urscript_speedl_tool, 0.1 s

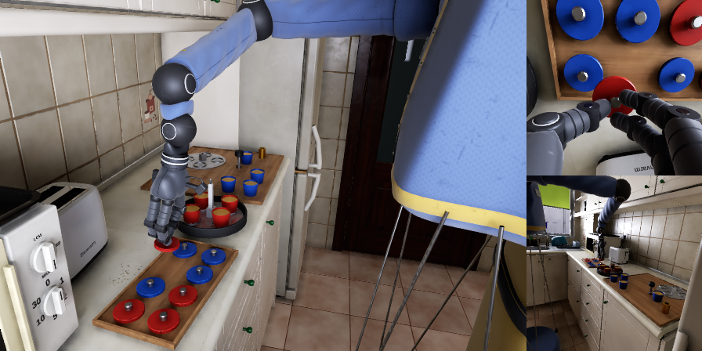R -217 479 783, -16 99 -3, -31 -8 -95, 3, tips 0 -15 176, 15 15 178, -15 6 176. Base. Camera 1462, 2 38 93, 100 -4 0

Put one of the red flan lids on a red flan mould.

speedl(in_tool([-0.029, -0.203, -0.052, -0.10, 0.18, -0.63]), a=5)
rq_move(255)
set_thumb([0.000, 0.015, 0.005])
set_index([0.000, 0.000, 0.000])
set_middle([0.000, 0.000, 0.000])
set_base([0.000, 0.000, 0.00])
